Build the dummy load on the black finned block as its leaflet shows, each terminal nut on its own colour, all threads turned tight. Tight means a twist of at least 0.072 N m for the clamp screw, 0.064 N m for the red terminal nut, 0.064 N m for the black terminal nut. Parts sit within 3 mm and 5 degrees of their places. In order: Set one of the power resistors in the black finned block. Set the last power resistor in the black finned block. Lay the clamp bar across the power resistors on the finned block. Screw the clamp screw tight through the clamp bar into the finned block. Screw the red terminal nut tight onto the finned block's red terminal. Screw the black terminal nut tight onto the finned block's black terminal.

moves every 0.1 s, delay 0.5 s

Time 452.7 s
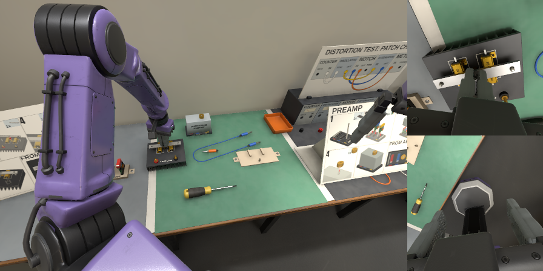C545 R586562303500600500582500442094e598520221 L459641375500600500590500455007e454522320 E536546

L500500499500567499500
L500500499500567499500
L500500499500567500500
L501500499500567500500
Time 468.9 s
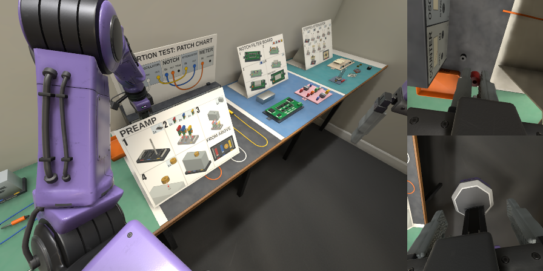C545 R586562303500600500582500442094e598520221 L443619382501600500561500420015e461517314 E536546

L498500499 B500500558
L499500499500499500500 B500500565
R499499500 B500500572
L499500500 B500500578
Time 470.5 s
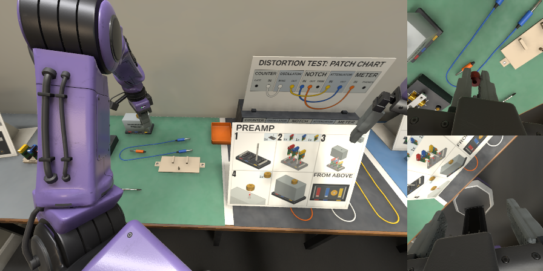C545 R586562304500600500582500442094e598520222 L442619381501600500561500421015e461517314 E536546

L501499500 B500500536
R501500499 L502499500 B499500526
R502500498 B499500516
L502500499
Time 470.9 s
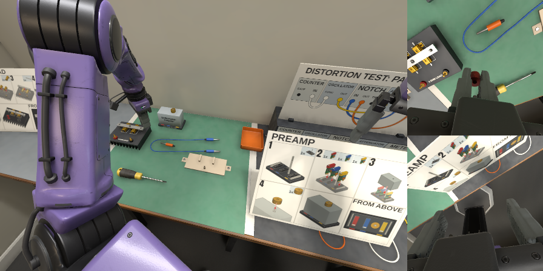C545 R586562304500600500582500442094e598520220 L442619381501600500561499421015e463517315 E536546

L502500500
hold
hold
hold
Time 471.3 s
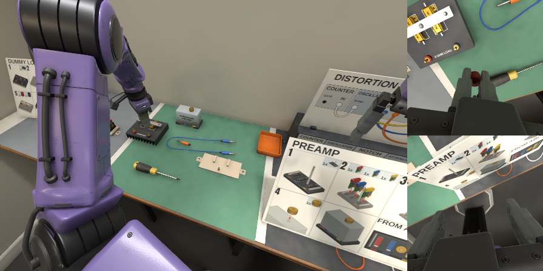C545 R586562303500600500582500442094e598520221 L443619381501600500561500421015e461517314 E536546

hold
hold
hold
L497501502500487500500
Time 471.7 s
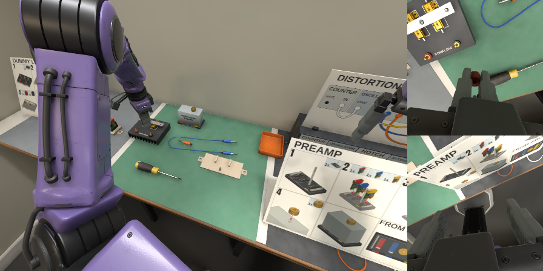C545 R586562303500600500582500442094e598520221 L443619382500600500561500421015e461518314 E536546

L494503505500473500500
L491505507500458500500
L489506508500451500500
L488506509500446500500
L488506509500445501500e515516514
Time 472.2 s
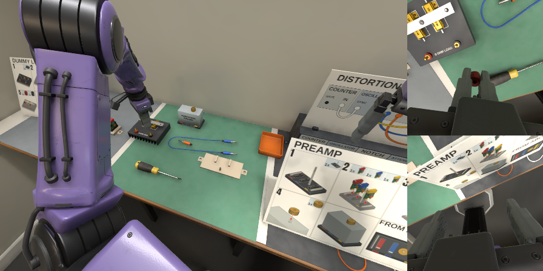C545 R586562303500600500582500442094e598520221 L443619382500600500562500421015e461518315 E536546

L488506510500444501500e514516514
L488506510500444501500e512517514
L488506510501444500500e508516513
L488506509501444500500e506516512
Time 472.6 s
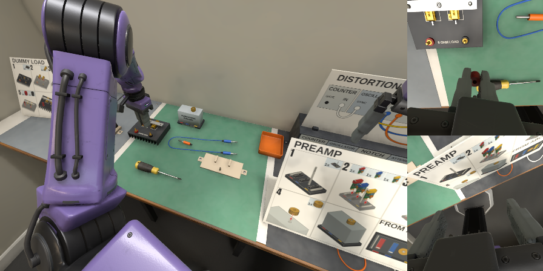C545 R586562303500600500582500442094e598520221 L439621384501600500595499469015e465521318 E536546

L488506509501445500500e505516512
L488506509500445500500e503516512
L489506508500444500500e503516512
L489506508500444500500e502515511
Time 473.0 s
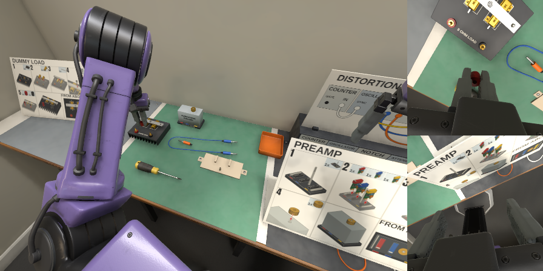C545 R586562303500600500582500442094e598520221 L435623388500600500593500538015e469527324 E536546

L490506508500444500500e501515510
L490506507500444500500e500514510
L491506507501444500500e500514509
L491506506501444501500e500513508
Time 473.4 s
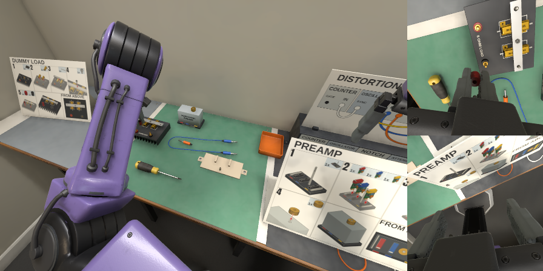C545 R586562303500600500582500442094e598520221 L431625391500600500555500583015e471533328 E536546

L492506506500444500500e500513507
L492507506500444500500
L490509508500444500500
L488513509500444500500
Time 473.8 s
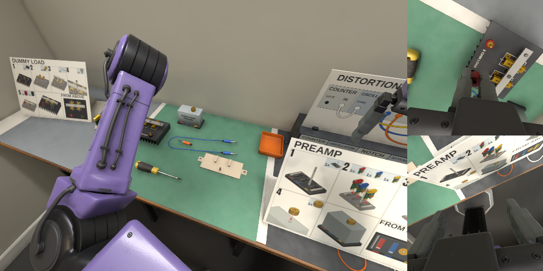C545 R586562303500600500582500442094e598520221 L427628394500600500480500598015e471538331 E536546

L488514509500445500500e493519510
L490515508501447500500
L494512505501455501500
L497509503500466501500
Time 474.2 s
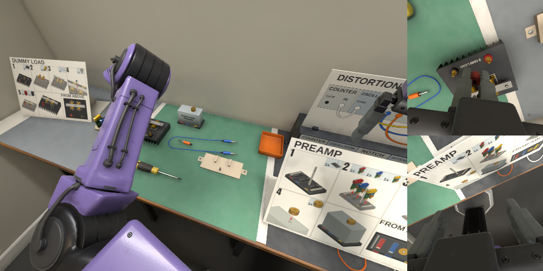C545 R586562303500600500582500442094e598520221 L424630396500600500428500569015e470543334 E536546

L499504501500480500500
hold
hold
hold
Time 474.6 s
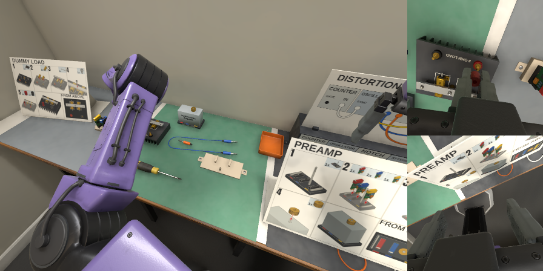C545 R586562303500600500582500442094e598520221 L420635399500600500400500509015e468549337 E536546

hold
L500505500
L500509500
L500512500
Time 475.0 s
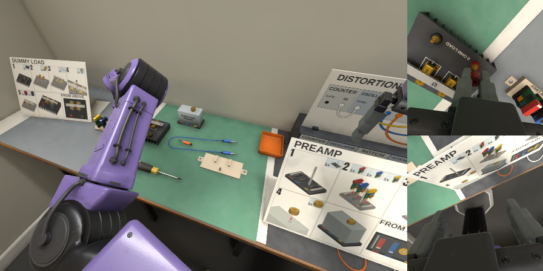C545 R586562303500600500582500442094e598520221 L420637399500600500401500484015e467550338 E536546

L500510500
L500509500
L500510500
L500508500
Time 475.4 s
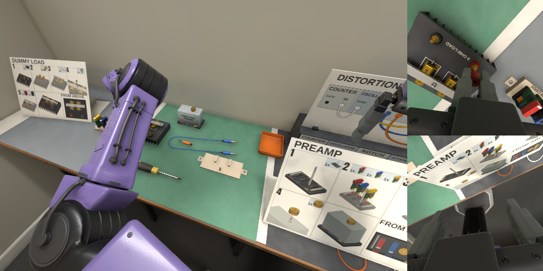C545 R586562303500600500582500442094e598520221 L420639399500600500401500485015e467551338 E536546

hold
hold
L500502500500510500500e502503501
L500502500500522500500
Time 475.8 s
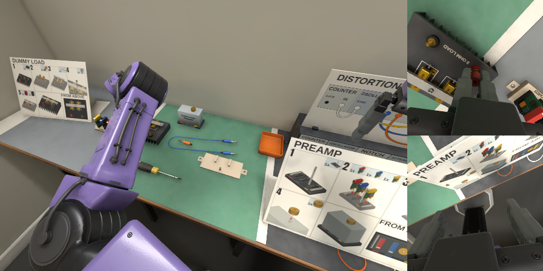C545 R586562303500600500582500442094e598520222 L420642399500600500401500485015e467553339 E536546

L500502500500541500500
L500502500500555500500
L500502500500565500500e496497500
L500502500500567500500
L500502501500568500500
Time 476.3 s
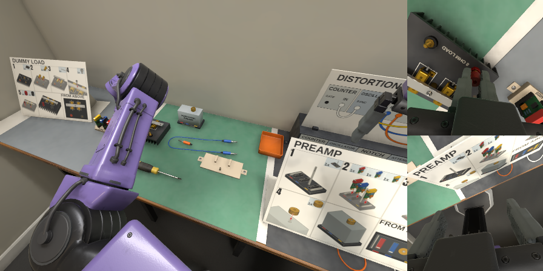C545 R586562303500600500582500442094e598520222 L420642399500600500400500491015e467553339 E536546

L500502501500568500500e494495499
L500502501500568500500
L500502501500568500500
L500502501500568500500e493495499
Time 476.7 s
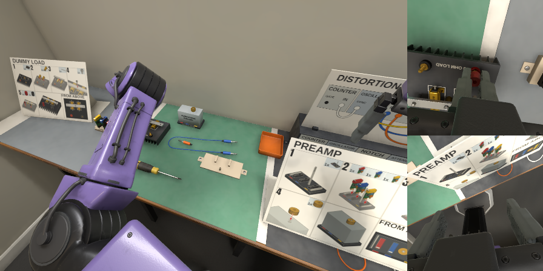C545 R586562303500600500582500442094e598520222 L420642400500600500422500562015e466552339 E536546

L500502501500568500500
L500502501500568500500
L500502501500568500500
L500502501500568500500e490494498
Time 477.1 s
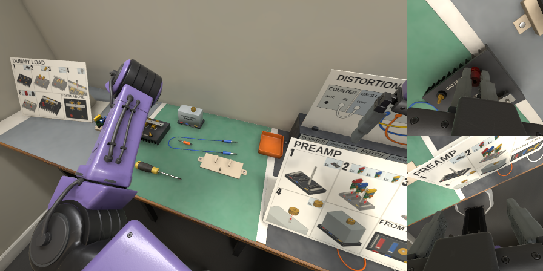C545 R586562303500600500582500442094e598520222 L420642400500600500483500599015e463550339 E536546

L501501501500569500500
L501501501500569500500
L501501501500568500500
L501501500500568500500e488494498
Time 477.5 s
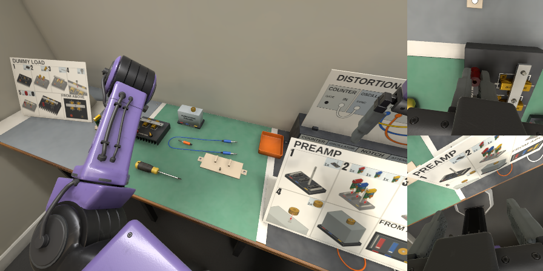C545 R586562303500600500582500442094e598520222 L419642400500600500562500579015e460547338 E536546

L501501500500568500500
L501501500500568500500
L501501500500567500500
L501501500500567500500
